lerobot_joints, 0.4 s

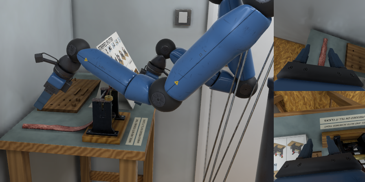R joints 10 -25 144 4 -94 -7, 353 -249 76, 44 -1 -90, 3 100 0, 47. L joints -30 34 79 -13 -78 -151, 679 -79 129, 60 -10 -79, -4 -99 10, 62. Torso joints 695. Base. Camera 361 943 514, 0 -95 -32, -100 0 1
{"right_j1.pos": 9.9, "right_j2.pos": -24.6, "right_j3.pos": 143.9, "right_j4.pos": 3.7, "right_j5.pos": -93.7, "right_j6.pos": -7.3, "right_grip.pos": 50, "left_j1.pos": -30.3, "left_j2.pos": 33.6, "left_j3.pos": 79.2, "left_j4.pos": -12.7, "left_j5.pos": -77.5, "left_j6.pos": -151.4, "left_grip.pos": 66, "t1.pos": 695.2, "forward.pos": 0.0, "left.pos": 0.0, "turn_left.pos": 0.0}

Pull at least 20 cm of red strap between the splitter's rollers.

{"right_j1.pos": 9.8, "right_j2.pos": -24.6, "right_j3.pos": 143.9, "right_j4.pos": 3.6, "right_j5.pos": -93.6, "right_j6.pos": -7.2, "right_grip.pos": 50, "left_j1.pos": -22.8, "left_j2.pos": 26.0, "left_j3.pos": 99.4, "left_j4.pos": -5.5, "left_j5.pos": -89.9, "left_j6.pos": -150.9, "left_grip.pos": 66, "t1.pos": 695.2, "forward.pos": -0.1, "left.pos": -0.1, "turn_left.pos": 0.0}
